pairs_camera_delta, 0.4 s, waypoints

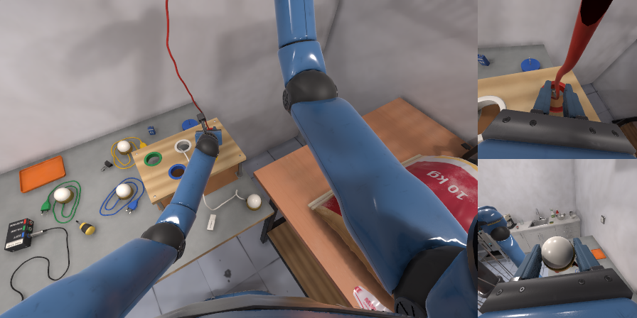R -100 -321 400, -85 51 -15, -51 -70 49, 61. L -117 -115 958, -7 -39 92, 100 -7 4, 26. Base. Head -8 55. Camera 1733, 0 -57 -82

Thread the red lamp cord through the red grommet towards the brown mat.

R: position x=+0 y=+0 z=-1 rotation rx=-0.1 ry=-0.1 rz=+0.1 grip=-10 | L: position x=+1 y=+10 z=-9 rotation rx=+0.0 ry=+0.0 rz=+0.1 grip=+40 | base forward=+0 left=+0 turn_left=+0.0 | head pan=+0.0 tilt=-0.1
